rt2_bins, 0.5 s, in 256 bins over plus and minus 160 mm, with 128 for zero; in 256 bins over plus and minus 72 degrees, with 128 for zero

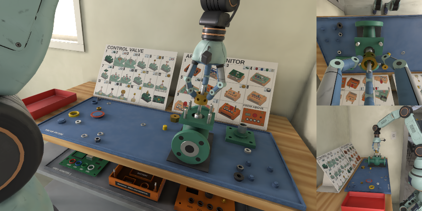R 411 -198 1065, -1 1 -100, 49 87 1, 33, tips 0 -25 146, 22 13 146, -21 12 146. Base. Camera -106 -242 1238, 86 30 -41, 36 -93 6

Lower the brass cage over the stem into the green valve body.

0 128 128 105 128 128 128 222 128 128 128 128 128 128 128 128 128 128 128 128
